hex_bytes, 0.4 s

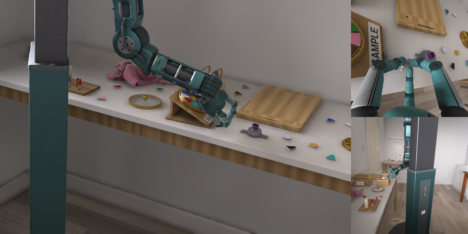R 234 710 1764, 57 67 47, 63 0 -77, 13, tips 0 -18 152, 8 5 149, -14 8 152. Base. Camera 761, 3 38 92, 100 -9 0

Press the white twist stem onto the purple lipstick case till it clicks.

83D7F28397EB712B69FF9800800800800800800800800800800800800
